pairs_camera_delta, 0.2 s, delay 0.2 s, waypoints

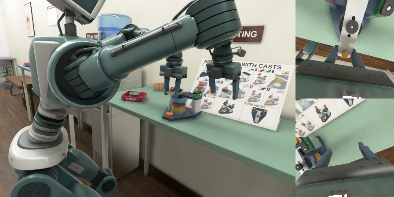R 292 -22 688, 22 87 44, 56 26 -79, 84. L 104 -23 787, -4 96 27, 76 21 -62, 40. Base. Camera 313, 4 -96 -28

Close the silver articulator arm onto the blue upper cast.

R: position x=+0 y=-1 z=+0 rotation rx=+0.0 ry=-0.4 rz=-0.4 grip=+1 | L: position x=+0 y=+3 z=+1 rotation rx=+0.3 ry=+0.2 rz=-0.5 grip=-2 | base forward=+0 left=+0 turn_left=+0.0
